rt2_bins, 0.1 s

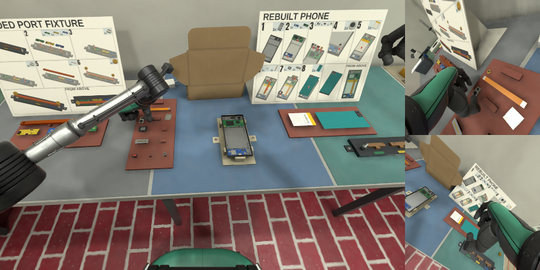R 434 -358 291, -1 0 -100, 98 17 -1, 24, tips 17 20 106, 16 73 108, 6 44 74, -10 40 66, -21 39 59. L 565 215 22, 0 2 -100, -37 -93 -2, 15, tips 17 -26 107, 17 -68 107, 6 -43 75, -10 -40 66, -21 -39 60. Base. Head 0 45. Camera 140 0 493, 60 0 -80, 0 -100 0

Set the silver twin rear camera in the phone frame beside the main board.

0 128 128 128 128 128 128 192 128 128 128 128 128 128 128 128 128 128 128 128 128 128 128 127 128 126 128 128 128 214 128 128 128 128 128 128 128 128 128 128 128 128 128 128 128 128 128 128 128 128
